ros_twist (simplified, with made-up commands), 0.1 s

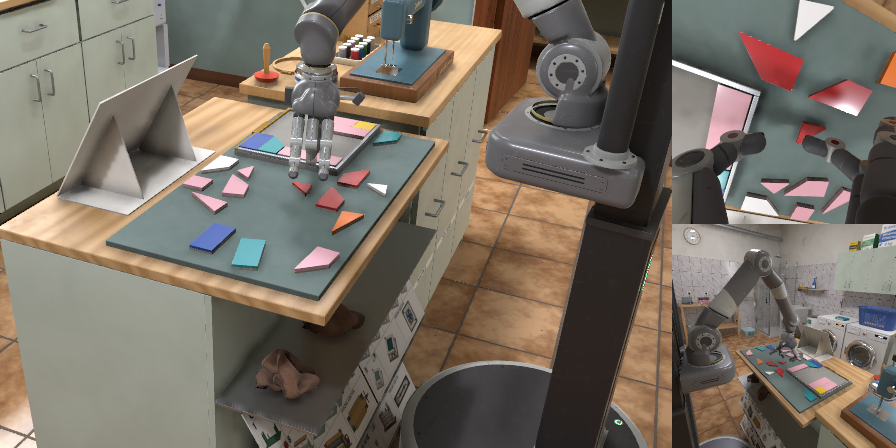R 543 129 69, -2 5 -100, -43 90 6, 43, tips 0 -34 158, 30 122 159, 0 33 161, -30 122 159. Base. Camera -215 1496 756, 40 -78 -48, -88 -48 5

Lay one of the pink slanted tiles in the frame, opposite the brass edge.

twist: {linear: {x: -0.126, y: 0.205, z: 0.004}, angular: {x: 0.03, y: -0.01, z: 0.87}}
gripper: {position: 0.044}
thumb: {thumb_x: 0.000, thumb_y: 0.000, thumb_z: 0.000}
index: {index_x: 0.000, index_y: 0.000, index_z: 0.000}
middle: {middle_x: 0.000, middle_y: 0.000, middle_z: 0.000}
ring: {ring_x: 0.000, ring_y: 0.000, ring_z: 0.000}
cmd_vel: {linear: {x: 0.000, y: 0.000}, angular: {z: 0.00}}
